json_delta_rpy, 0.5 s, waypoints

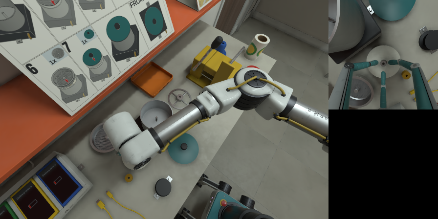R 654 43 44, 0 0 -100, -31 95 0, 35, tips 0 -24 200, 21 12 199, -21 12 200. Camera 508 110 725, 20 -40 -89, -84 -53 5

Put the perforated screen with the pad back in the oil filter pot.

{"arm": {"position": {"x": 0.8, "y": 0.1, "z": -25.5}, "rotation": {"roll": 0.0, "pitch": 0.0, "yaw": -0.1}, "thumb": {"thumb_x": 0.0, "thumb_y": 0.1, "thumb_z": 0.0}, "index": {"index_x": -0.5, "index_y": 0.3, "index_z": 0.1}, "middle": {"middle_x": -0.3, "middle_y": 0.3, "middle_z": 0.1}}}
